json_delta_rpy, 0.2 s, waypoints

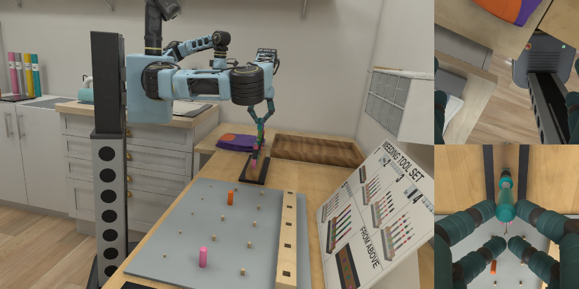R 440 -137 230, 0 0 -100, 90 -43 0, 13, tips 19 -15 131, 19 14 131, -19 9 129, -19 -8 129. L 363 268 299, 0 0 -100, 0 -100 0, 112, tips 19 66 131, 19 -66 131, -19 -66 131, -19 66 131. Base. Camera 39 -1192 466, 22 93 -29, 98 -21 6

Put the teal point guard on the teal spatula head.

{"right": {"position": {"x": 0.2, "y": 0.1, "z": -11.5}, "grip": 0.00, "thumb": {"thumb_x": 0.0, "thumb_y": 3.6, "thumb_z": -1.5}, "index": {"index_x": 0.0, "index_y": -5.4, "index_z": -2.0}, "middle": {"middle_x": 0.0, "middle_y": 0.2, "middle_z": 0.0}, "ring": {"ring_x": 0.0, "ring_y": -0.1, "ring_z": -0.1}}, "left": {"position": {"x": 0.0, "y": 0.2, "z": 0.0}, "rotation": {"roll": 0.1, "pitch": 0.0, "yaw": 0.0}}, "base": {"forward": 0.0, "left": 0.1, "turn_left": 0.0}}
